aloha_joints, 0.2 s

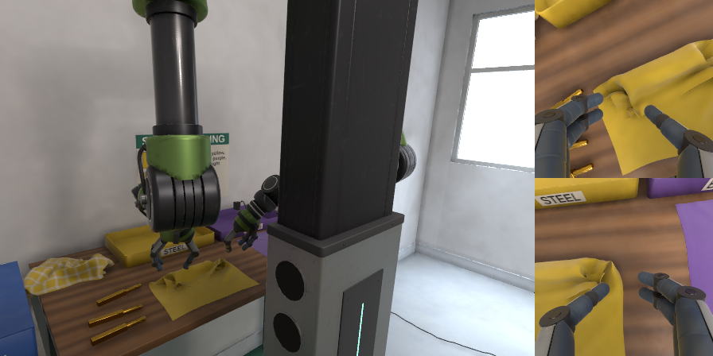R joints -11 -30 104 47 -51 67, 346 -119 911, 46 0 -89, 0 -100 0, 37, tips 0 -27 145, 12 26 147, -12 26 147. L joints -14 -18 101 35 -82 66, 357 94 911, 27 0 -96, -47 -87 -13, 53, tips 0 36 145, 12 -35 146, -12 -34 147. Torso joints 839. Base. Camera -428 458 1344, 73 -66 -21, -66 -75 4
[-0.253, -0.307, 1.761, 0.615, -1.425, 1.147, 0.42, 0.000, 0.036, 0.145, 0.012, -0.035, 0.146, -0.012, -0.034, 0.147, -0.186, -0.523, 1.824, 0.821, -0.890, 1.177, 0.29, 0.000, -0.027, 0.145, 0.012, 0.026, 0.147, -0.012, 0.026, 0.147, 0.839, 0.000, 0.000, 0.000]

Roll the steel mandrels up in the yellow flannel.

[-0.296, -0.225, 1.703, 0.582, -1.562, 1.106, 0.42, 0.000, 0.036, 0.145, 0.012, -0.035, 0.146, -0.012, -0.035, 0.147, -0.145, -0.517, 1.823, 0.822, -0.932, 1.159, 0.29, 0.000, -0.028, 0.145, 0.012, 0.026, 0.146, -0.012, 0.027, 0.147, 0.839, 0.000, 0.000, 0.000]
